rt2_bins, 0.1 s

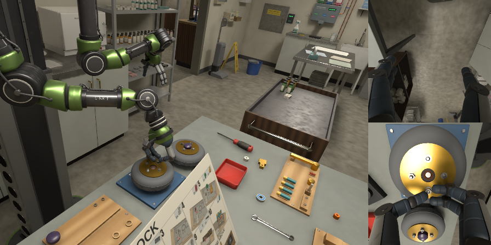R 497 101 79, -1 0 -100, -100 1 1, 3, tips 0 -11 128, 12 12 131, -12 6 128. L 167 550 193, 4 13 -99, -98 17 -1, 126, tips 0 75 145, 12 -74 147, -12 -74 147. Base. Camera 837 -486 648, -35 79 -50, 88 46 12

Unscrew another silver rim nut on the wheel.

0 129 128 128 128 128 86 221 128 127 128 128 128 128 128 131 129 128 128 128 128 128 128 0 128 128 128 128 128 128 128 128 128 128 128 128
